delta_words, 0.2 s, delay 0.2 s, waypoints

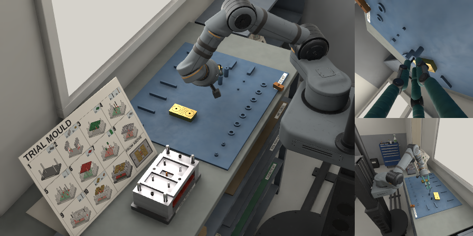R 139 1251 1620, 34 62 71, -26 79 -56, 15. Base. Camera 1331, 0 67 74, 100 1 0

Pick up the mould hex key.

R left 2 up 24 near 7 tipnear 10 ccw 5 tipleft 2 open 13 B500500500
